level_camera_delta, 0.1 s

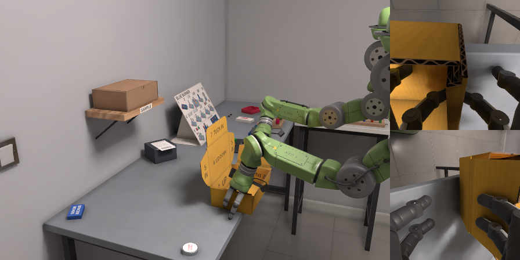R 256 585 1391, -29 72 -63, -31 -69 -65, 60, tips 18 -39 146, 18 38 146, -18 37 147, -18 -38 146. L 119 645 1099, -30 94 15, -42 1 -91, 105, tips 18 57 147, 18 -64 144, -18 -11 145, -18 10 142. Base. Camera 1525, -1 31 95, 100 2 0

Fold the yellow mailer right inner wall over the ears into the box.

R486485472508500497499t500500500i500500500m500500500r500501500 L500506499498500500502t500500500i500498500m500509496r500492496 B500500500
